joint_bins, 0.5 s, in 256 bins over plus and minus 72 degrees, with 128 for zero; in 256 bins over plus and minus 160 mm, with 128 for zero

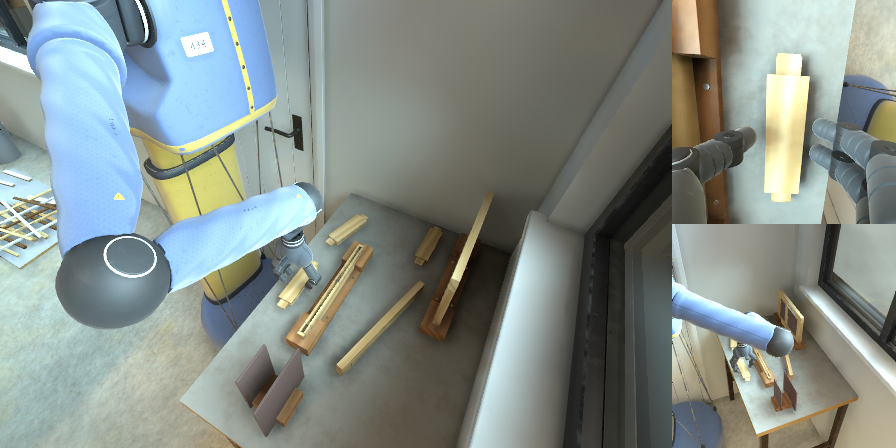R joints 76 30 -119 123 -65 -30 -9, 460 -108 43, 0 0 -100, -99 -14 0, 58, tips 0 -41 177, 15 39 178, -15 39 178. Torso joints 924. Base. Camera 922 -527 929, -42 55 -72, 79 62 2

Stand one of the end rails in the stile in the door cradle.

127 127 126 126 130 127 127 97 128 128 128 128 128 128 128 128 128 127 128 128 128
